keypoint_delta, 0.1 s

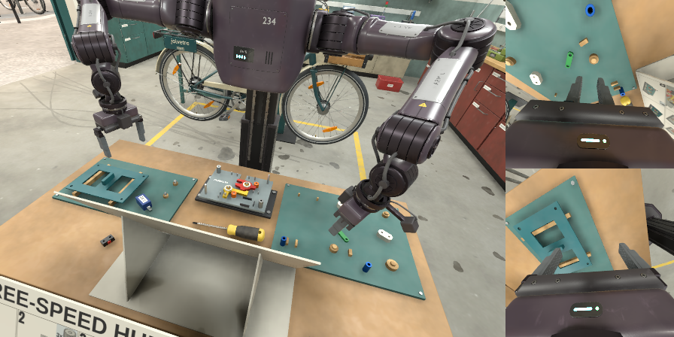R -372 451 662, 0 100 0, 55 -1 83, 110. L 254 472 393, -16 97 18, -76 -1 -64, 28. Base. Camera 548, 5 61 79, 100 -8 0

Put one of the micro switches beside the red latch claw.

R500501500500500499500500499 L543508477491497507489496510 B500500500
